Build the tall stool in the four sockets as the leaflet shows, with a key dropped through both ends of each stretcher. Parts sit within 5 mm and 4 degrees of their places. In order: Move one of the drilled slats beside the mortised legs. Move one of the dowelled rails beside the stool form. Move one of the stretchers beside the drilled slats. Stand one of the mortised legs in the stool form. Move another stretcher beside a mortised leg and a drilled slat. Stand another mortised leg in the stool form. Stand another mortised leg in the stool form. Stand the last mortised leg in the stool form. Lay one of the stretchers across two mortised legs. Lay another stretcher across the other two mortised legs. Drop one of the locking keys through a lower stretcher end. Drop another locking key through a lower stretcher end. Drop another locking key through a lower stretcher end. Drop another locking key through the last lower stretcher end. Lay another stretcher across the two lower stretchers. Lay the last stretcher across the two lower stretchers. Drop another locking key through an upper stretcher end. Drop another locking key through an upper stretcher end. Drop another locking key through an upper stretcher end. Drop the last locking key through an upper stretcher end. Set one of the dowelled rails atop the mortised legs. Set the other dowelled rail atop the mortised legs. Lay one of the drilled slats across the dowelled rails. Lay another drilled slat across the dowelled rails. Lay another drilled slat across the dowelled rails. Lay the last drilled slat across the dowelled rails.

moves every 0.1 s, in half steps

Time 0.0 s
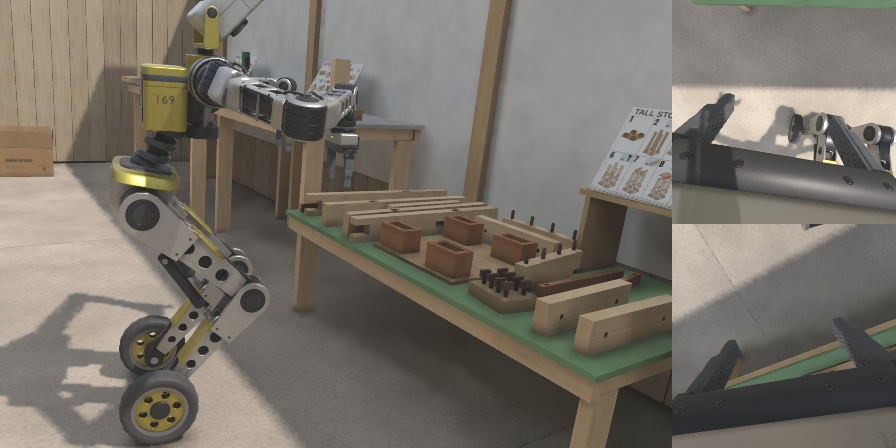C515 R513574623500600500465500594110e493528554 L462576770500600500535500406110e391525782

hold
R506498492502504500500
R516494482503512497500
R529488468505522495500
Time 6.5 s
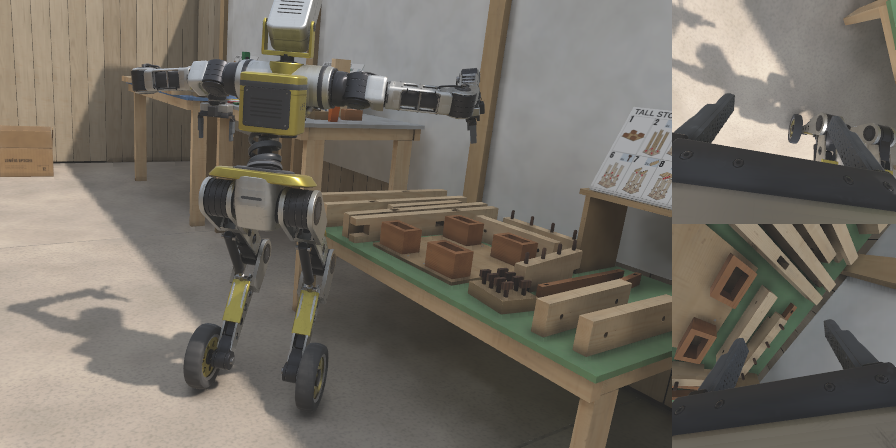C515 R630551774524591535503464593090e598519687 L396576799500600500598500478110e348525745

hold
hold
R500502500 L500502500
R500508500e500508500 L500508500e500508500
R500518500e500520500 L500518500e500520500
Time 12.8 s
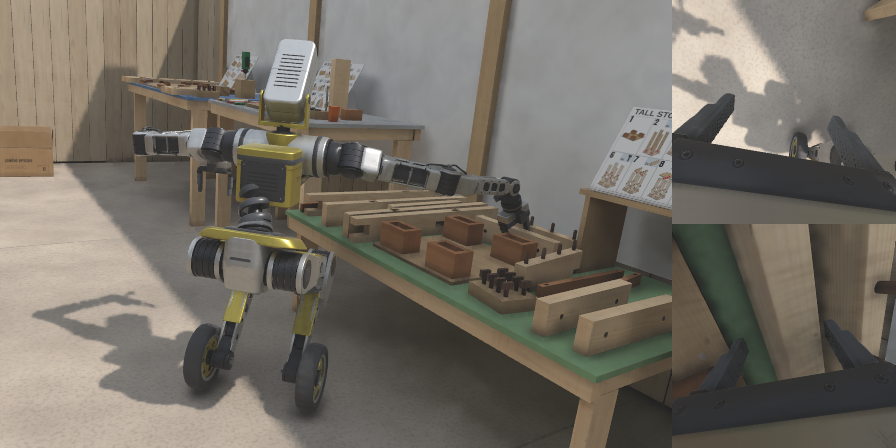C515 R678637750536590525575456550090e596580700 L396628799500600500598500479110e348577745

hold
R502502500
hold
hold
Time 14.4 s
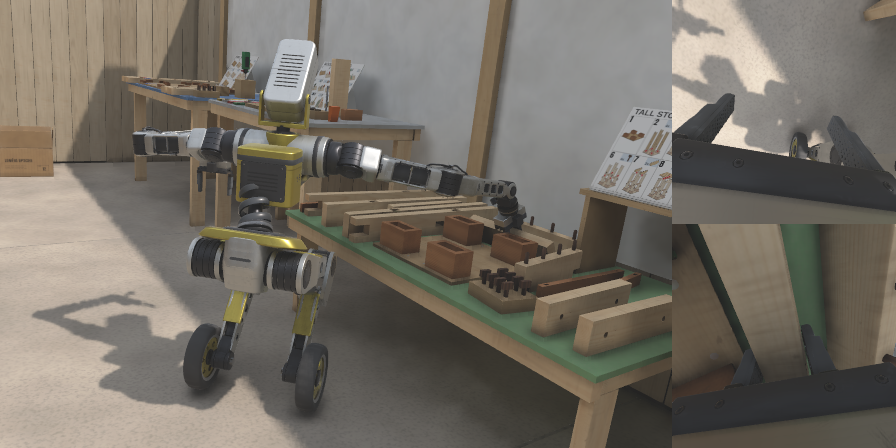C515 R675639748537590524575456550040e597580693 L396628799500600500598500479110e348577745

hold
hold
hold
R500500500
R500490500
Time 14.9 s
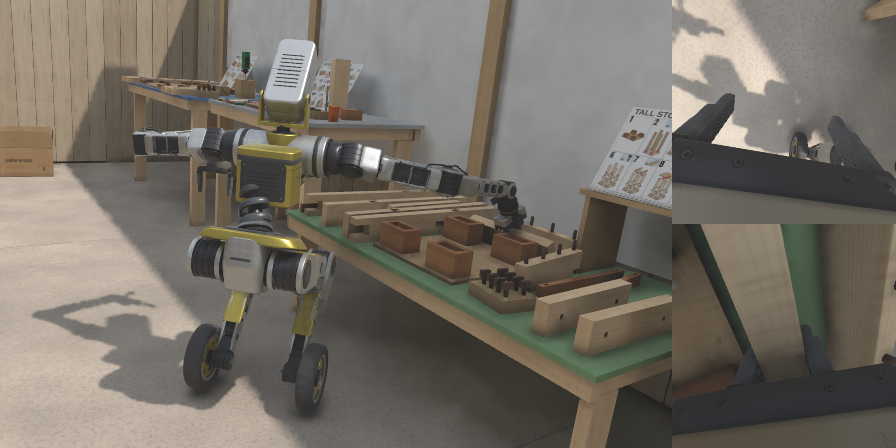C515 R675639748537590524575456550038e597580693 L396628799500600500598500479110e348577745

R502476500
R502448501
R500430502
R500446500
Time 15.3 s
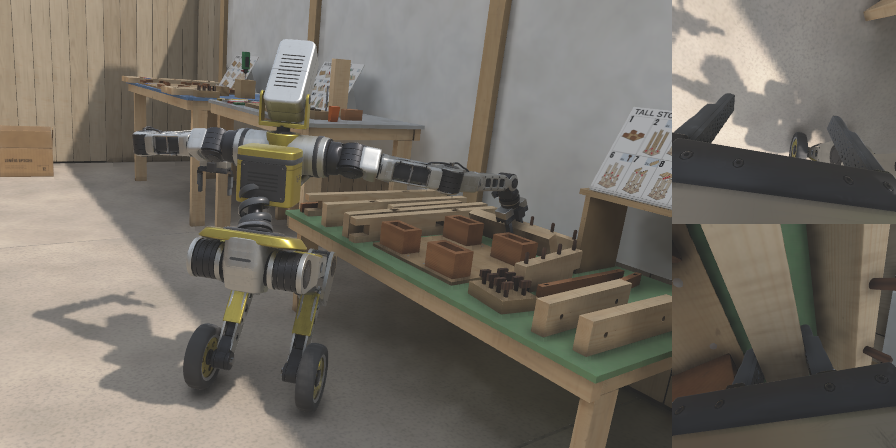C515 R675633748537590524575456550038e597577692 L396628799500600500598500479110e348577745

R500476498
hold
hold
R488476509500498500500
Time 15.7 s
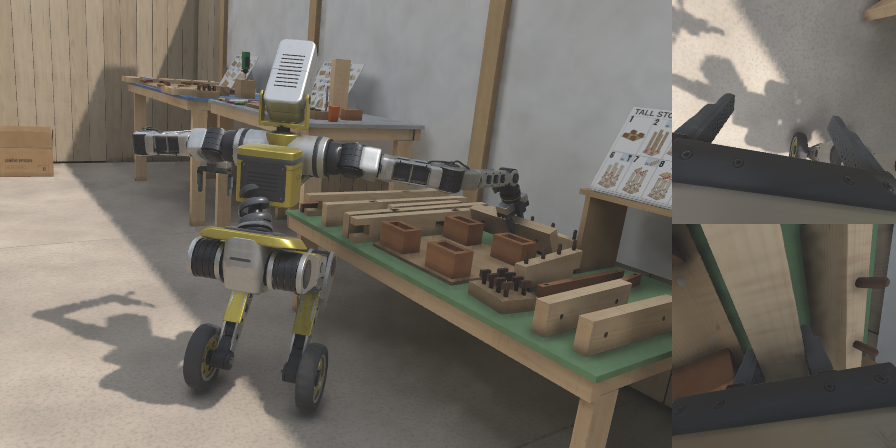C515 R675628748537590524575456550038e598576691 L396628799500600500598500479110e348577745

R473454517500496500500
R459430525500494500500
R452420529500494502500
R445414534500492502500
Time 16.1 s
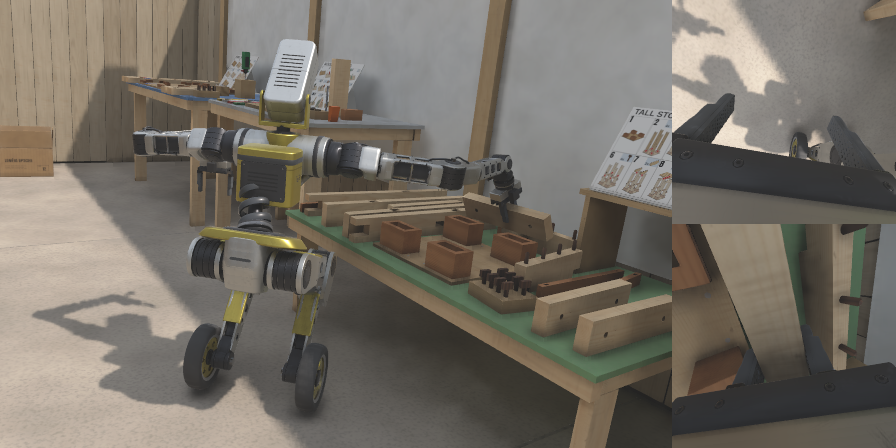C515 R667616753536590524573457553038e598573687 L396628799500600500598500479110e348577745

R443416537500490502500
R440418542500488502500
R437422547501488504500
R432430550500486502500
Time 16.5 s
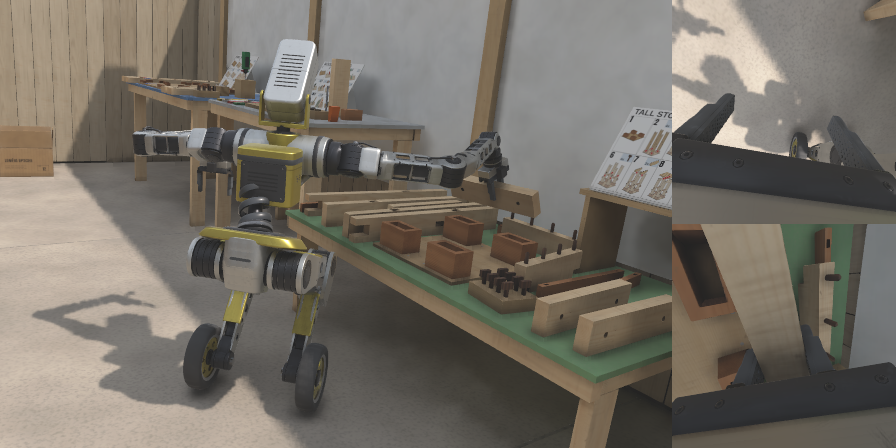C515 R656601760533591526570458558038e598571690 L396628799500600500598500479110e348577745

R427440555500482502500
R424452560500480502500
R425464562500478500500
R423478565500478500500e498496532
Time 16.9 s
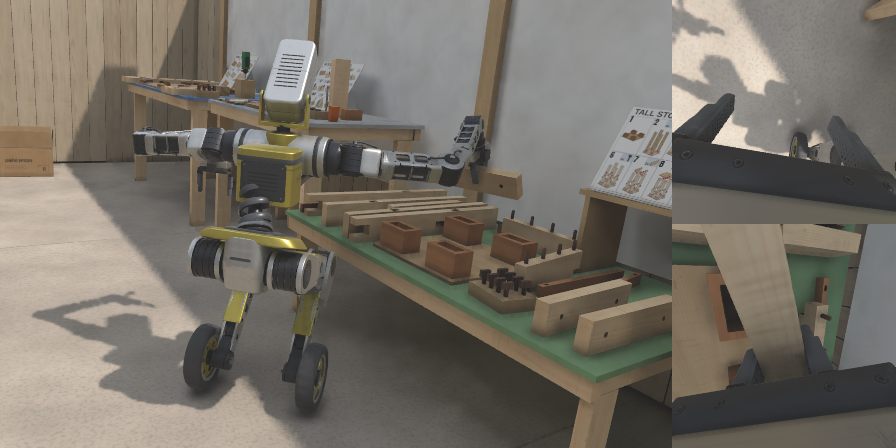C515 R639589773528591530560459568038e597571698 L396628799500600500598500479110e348577745

R423490565502476500500
R423496563501474498500
R422502561501474498500
R422506559500474498500
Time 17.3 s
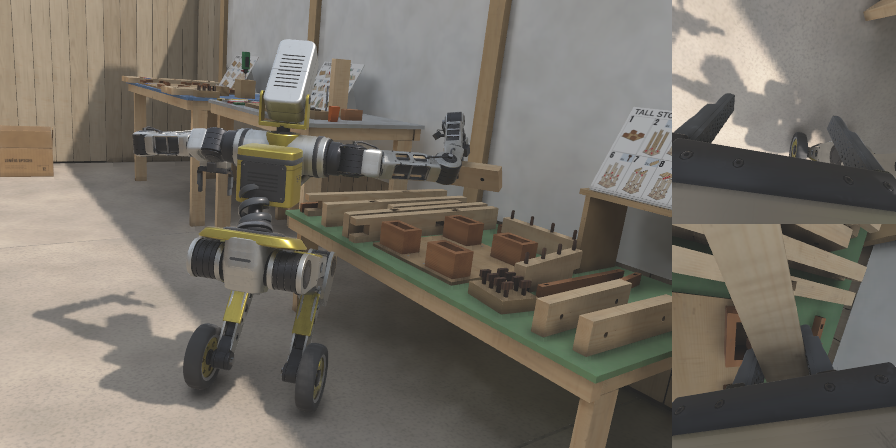C515 R622589787524591535546458578038e596571704 L396628799500600500598500479110e348577745

R423506556500474498500
R423506554499474496500
R420504553499474496500
R420502549499474496500
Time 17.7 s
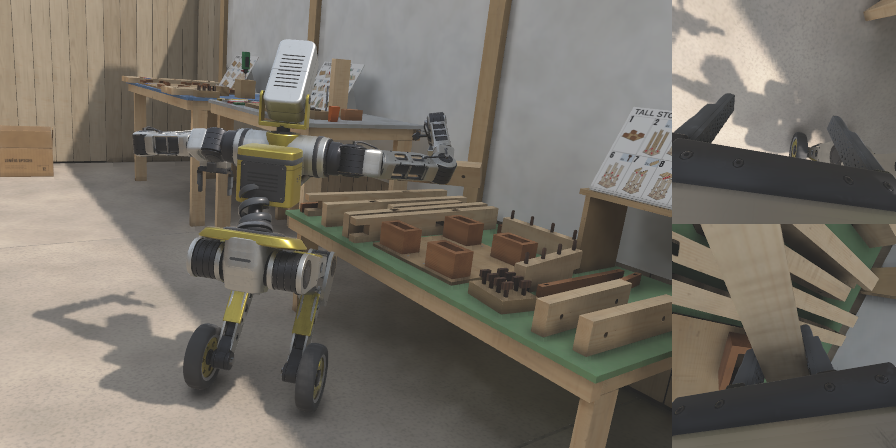C515 R606591799519591537529458586038e594573713 L396628799500600500598500479110e348577745

R419498547499474496500
R418498543497476497500
R418498541495474497500
R419498539495474497500
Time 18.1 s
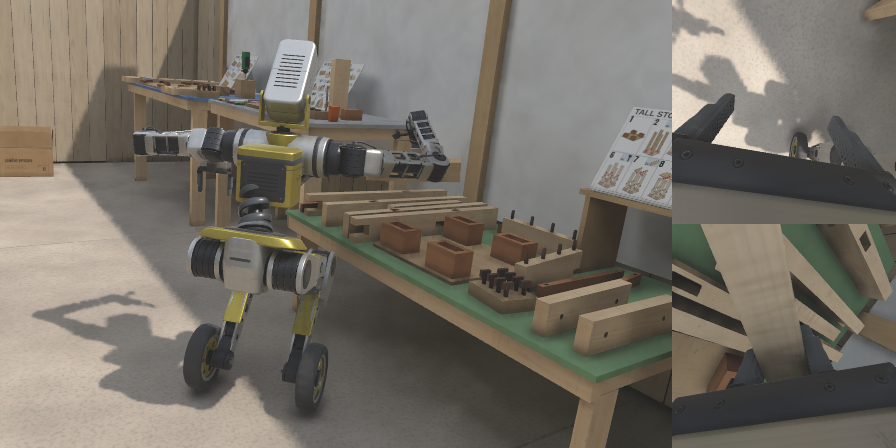C515 R588592808515591538510460591038e590573723 L396628799500600500598500479110e348577745

R419498537493474498500
R418498535493476498500
R418500533491476498500
R418506533489476497500
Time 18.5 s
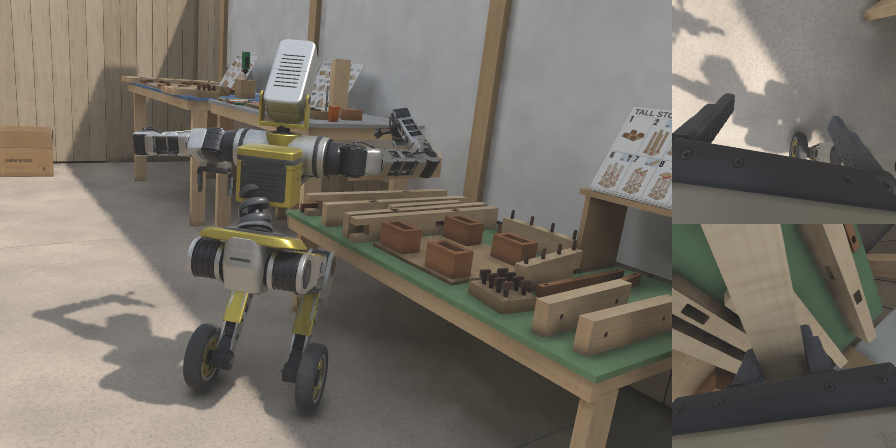C515 R570592816510593535492466594038e583572734 L396628799500600500598500479110e348577745

R419512531489474497500
R422522528487474497500
R426532525485476500500
R430544524484476500500
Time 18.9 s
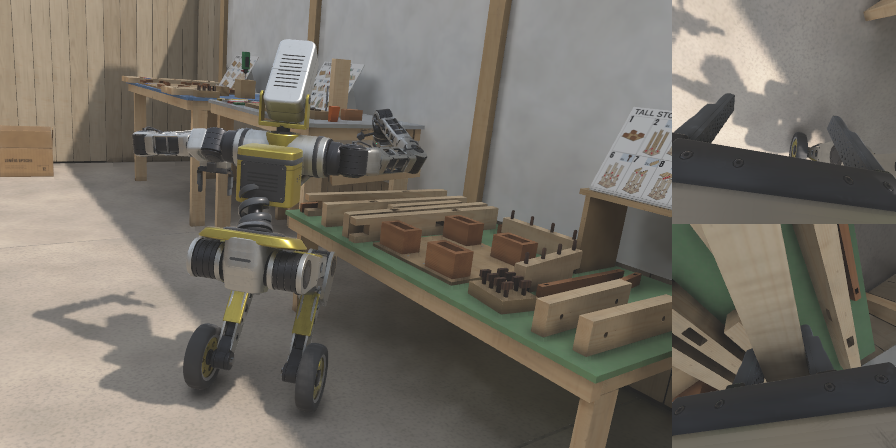C515 R554598822507596526473476593038e573572745 L396628799500600500598500479110e348577745

R436556522482476501500
R443568520480476501500
R449576517480478503500
R454584516480480503500
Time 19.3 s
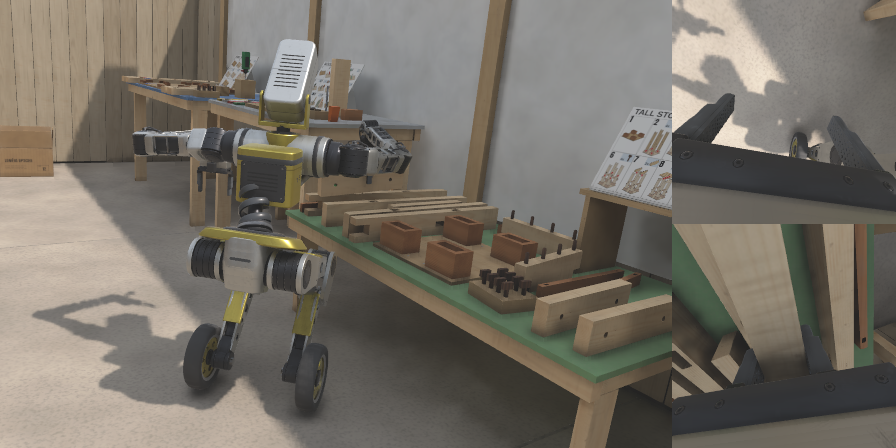C515 R541613827502599513457490590038e562575753 L396628799500600500598500479110e348577745

R458584515482482502500
R468572512486484501500
R479554507488488503500
R489544505
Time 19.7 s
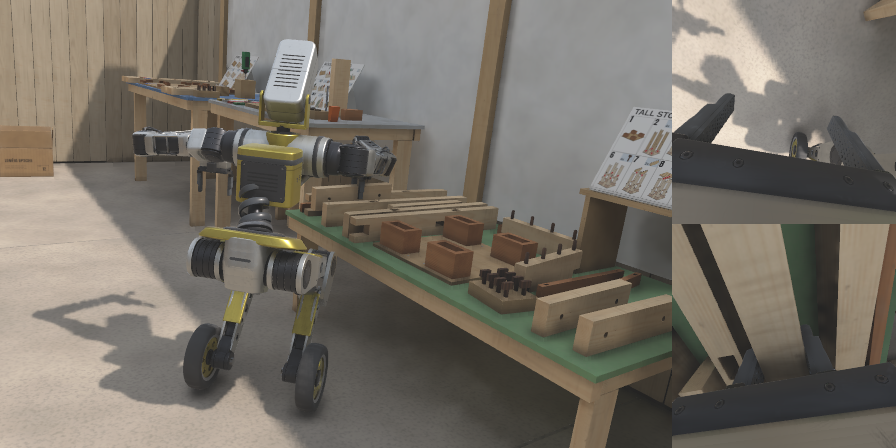C515 R534629829500600501446499584038e550579759 L396628799500600500598500479110e348577745

R496544501
R500536500
R500524500
R500508500
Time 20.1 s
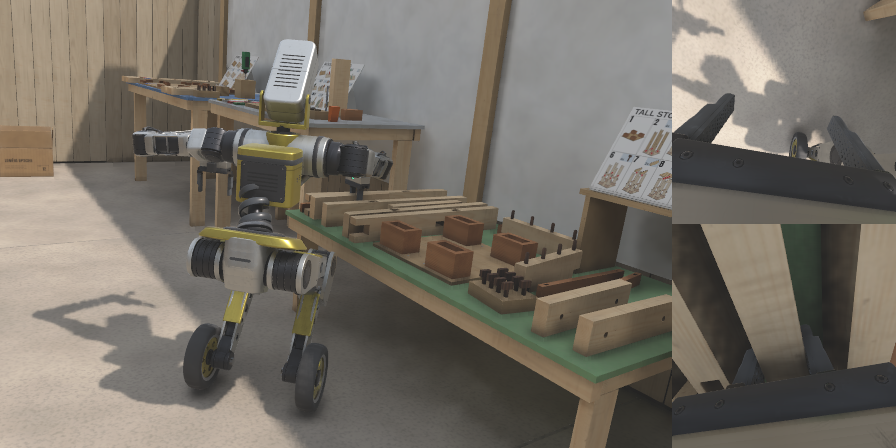C515 R533637830500600500446500584038e548583759 L396628799500600500598500479110e348577745

R500500500
hold
hold
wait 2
R500502500498500500500
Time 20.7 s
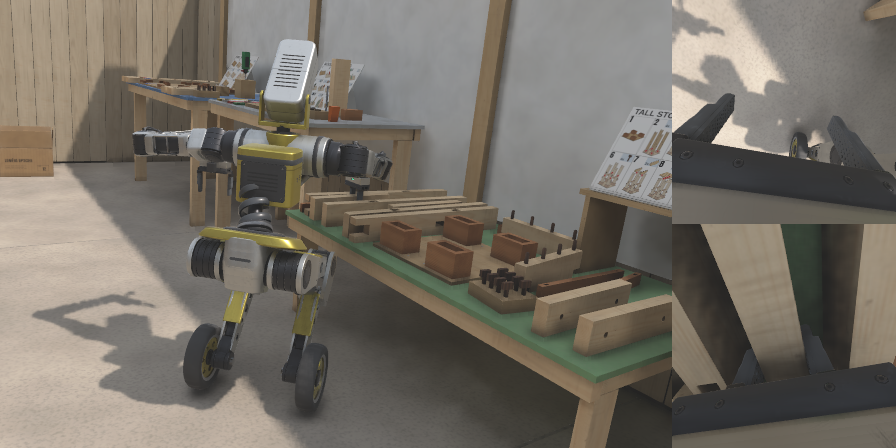C515 R534638830500600500446500584038e548583759 L396628799500600500598500479110e348577745

R500508500
R500510500
R502506500
hold
hold
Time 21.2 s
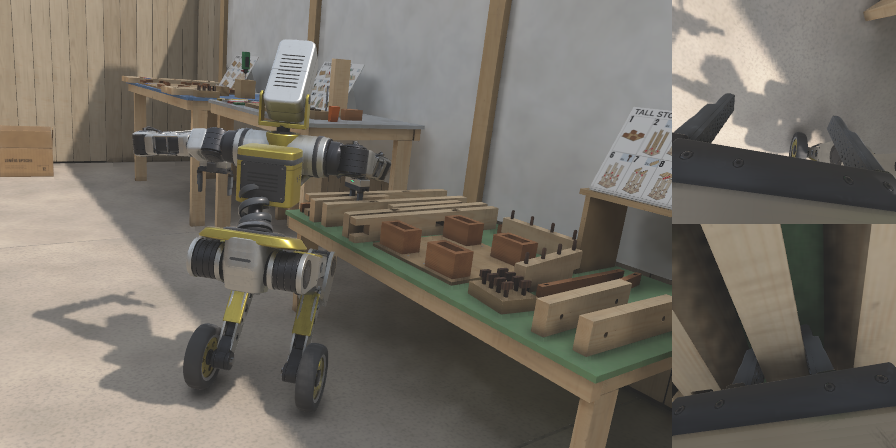C515 R534640830500600500446500584038e547583759 L396628799500600500598500479110e348577745

R502504500500500500521
hold
hold
hold
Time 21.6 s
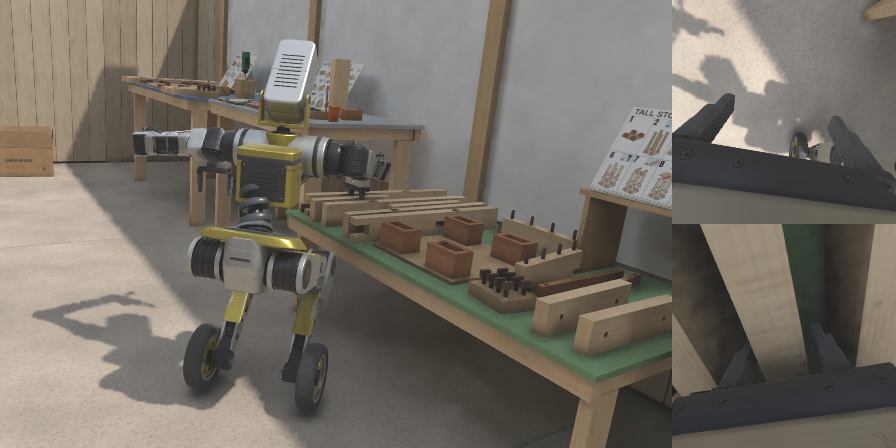C515 R534641830500600500446500584059e547584759 L396628799500600500598500479110e348577745

R498494499
R498482500
R500466500
R500450500
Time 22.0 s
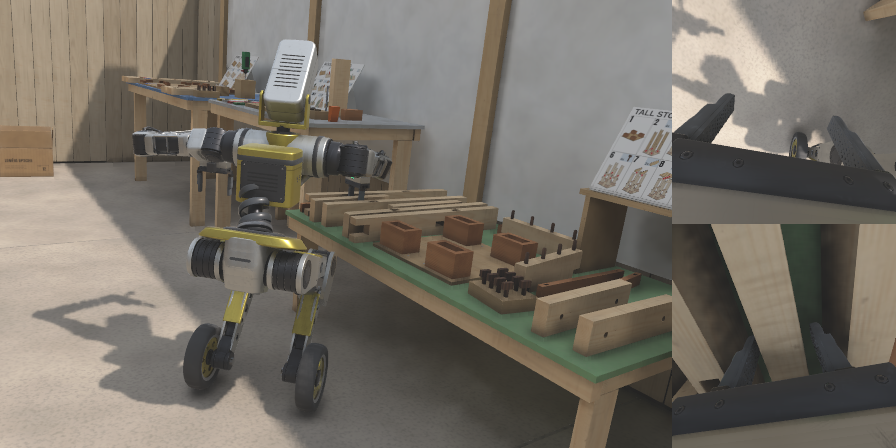C515 R534636830500600500446500584059e547582759 L396628799500600500598500479110e348577745

R500438500
R500436500
R500450500
R500476500
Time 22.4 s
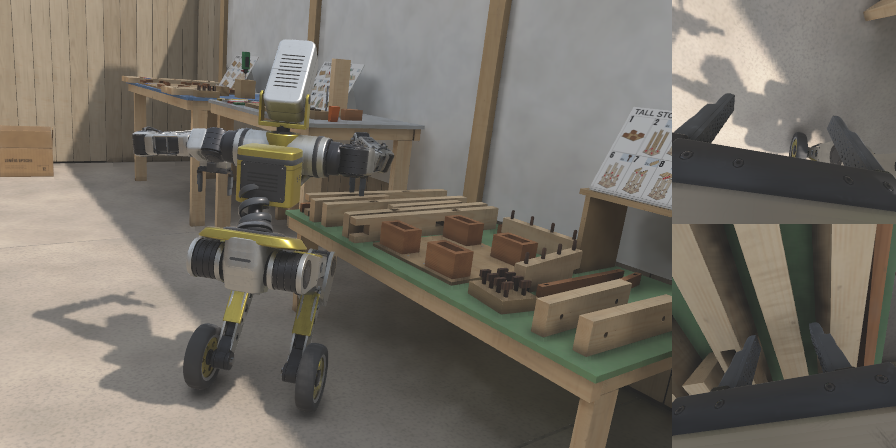C515 R534624830500600500446500584059e549576759 L396628799500600500598500479110e348577745

hold
hold
hold
R522492499
R547480497502498501500
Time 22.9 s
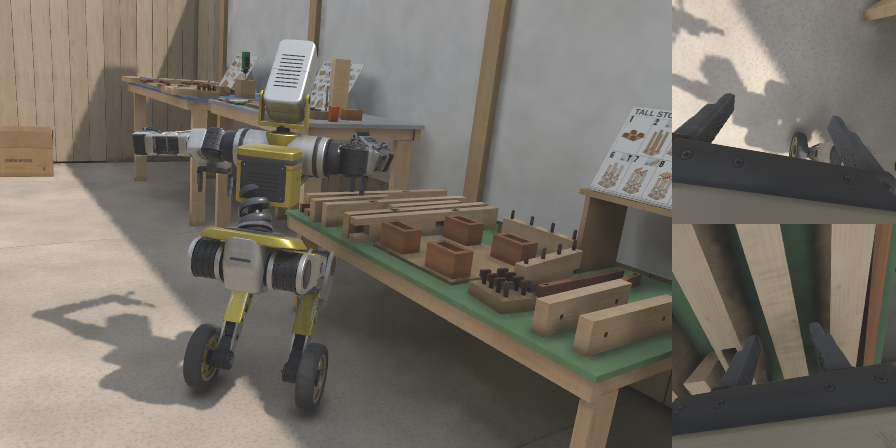C515 R535623830500600500446500584059e549575759 L396628799500600500598500479110e348577745

R573468494507498504500
R589462492510500506500
R597462492513506509500e560498468
R595464491516508513500
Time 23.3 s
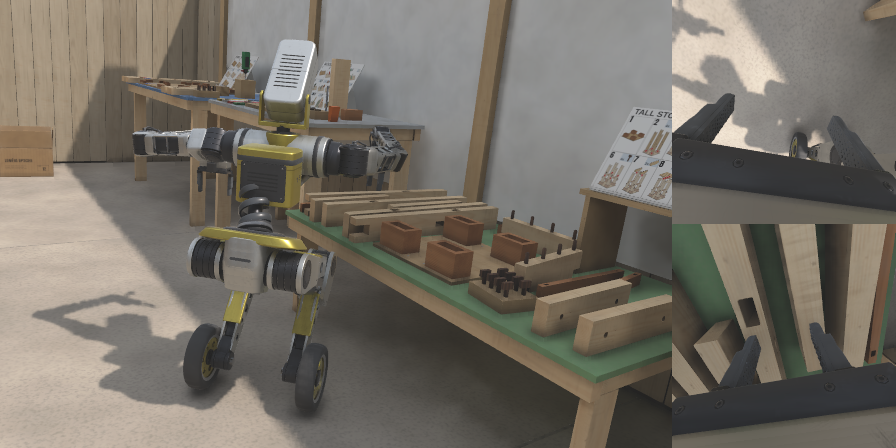C515 R553616828495600507447492584059e561574754 L396628799500600500598500479110e348577745

R597474486518508516500
R597478484521504519500
R597490484520498522500
R593498485518492522500
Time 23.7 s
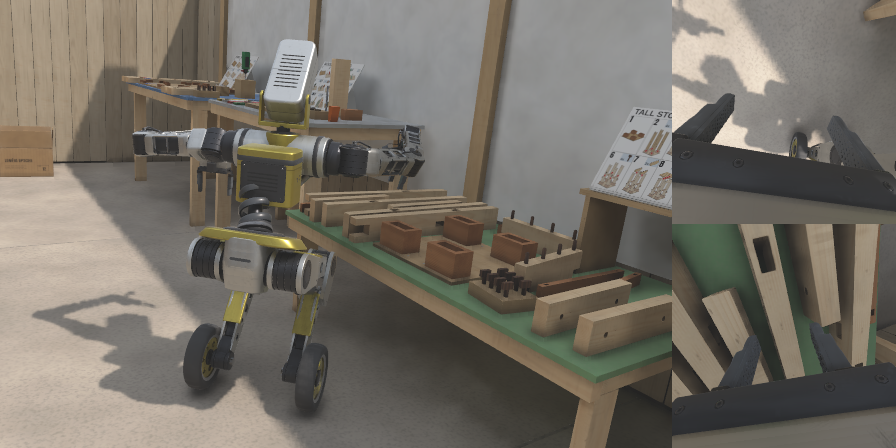C515 R574611825482596521451472583059e574575744 L396628799500600500598500479110e348577745

R579504484515490519500
R559504487512492514500
R532502494506496507500
hold
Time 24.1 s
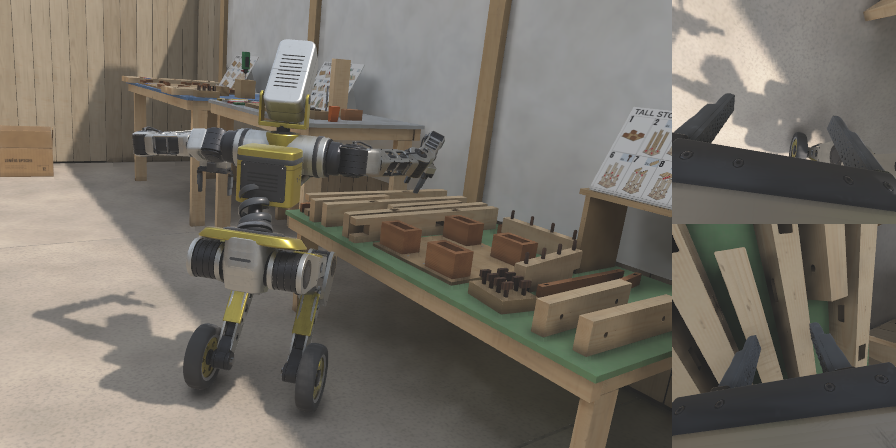C515 R587612823470591528451460577059e577574741 L396628799500600500598500479110e348577745

hold
hold
L479488499501504504500
L455476501502508510500
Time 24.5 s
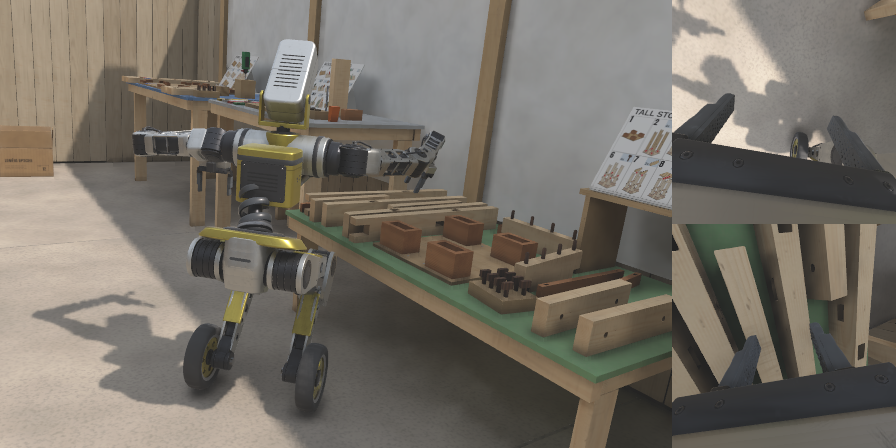C515 R587612823471591528451460577059e577574741 L395628799499600500597501478110e348577745

L431464505503514514500
L419458512507520519500
L419460520509524520500
L424466527509526520500
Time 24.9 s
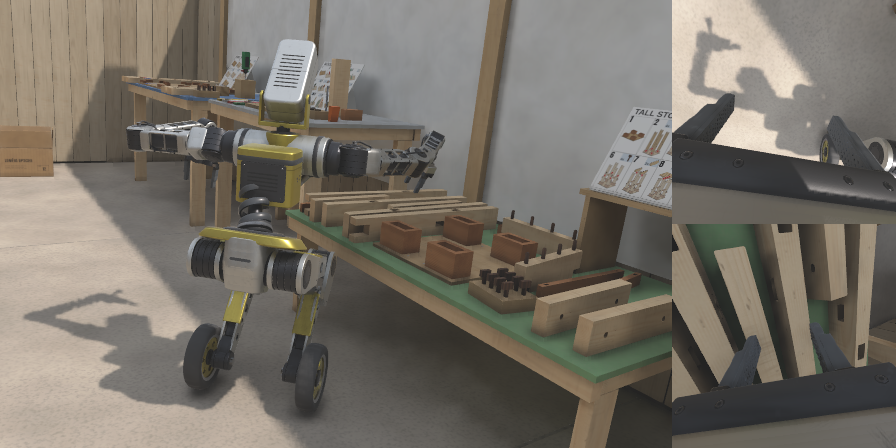C515 R587612823471591528451460577059e577574742 L379619801487599506592514465110e345572739

L434474533509526520500
L445480536509526520500
L453484541509526518500
L459486543509528518500
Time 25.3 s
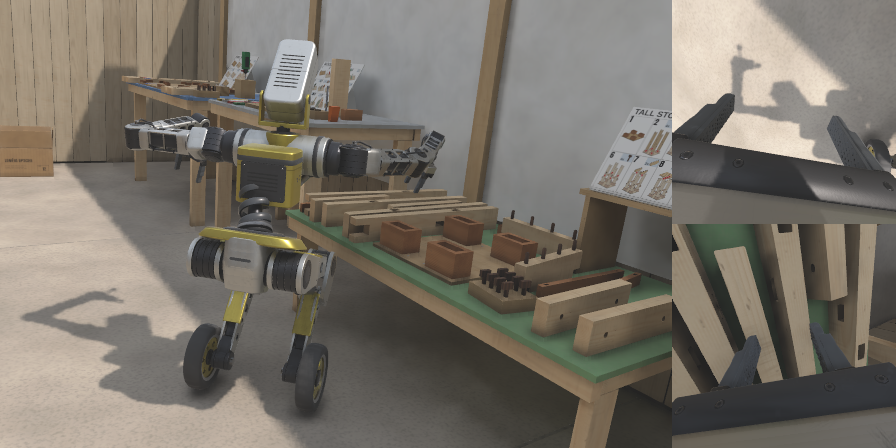C515 R587612823471591528451460577059e577574742 L366615809475596516581529449110e344571738

L464490544507528519500
L465490542505526519500
L465490540505526519500
L464488538503528522500
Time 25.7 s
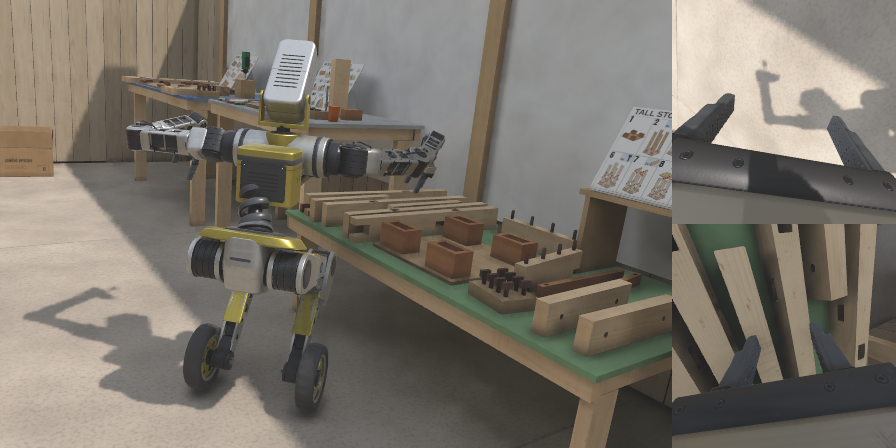C515 R587612823471591528451460577059e577574742 L358612818466591526564542435110e345572740

L463488534501526522500
L463484532500526523500
L459480525498524523500
L457478519498522523500
